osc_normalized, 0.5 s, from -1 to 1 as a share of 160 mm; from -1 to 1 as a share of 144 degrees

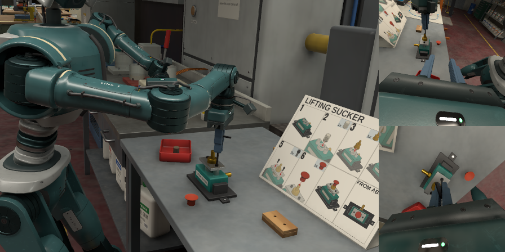R 481 6 139, -1 1 -100, -30 -95 -1, 4. L 308 244 200, 25 -90 -35, -96 -27 0, 36. Base. Camera 417 -1061 547, -2 95 -31, 100 4 5

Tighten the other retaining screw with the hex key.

[0.003, -0.005, 0.000, -0.003, 0.002, -0.102, 1.00, 0.000, 0.000, 0.000, 0.000, 0.000, 0.000, 0.35, 0.000, 0.000, 0.000]
